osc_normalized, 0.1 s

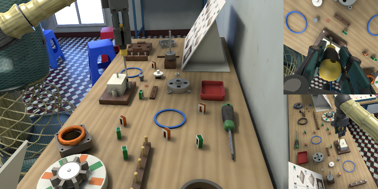R 602 -601 206, -1 0 -100, -6 -100 0, 31. Camera 562 -1341 423, 10 86 -51, 98 -16 -8

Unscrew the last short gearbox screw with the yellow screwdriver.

[0.000, 0.009, 0.001, -0.004, 0.003, 0.321, 0.62]
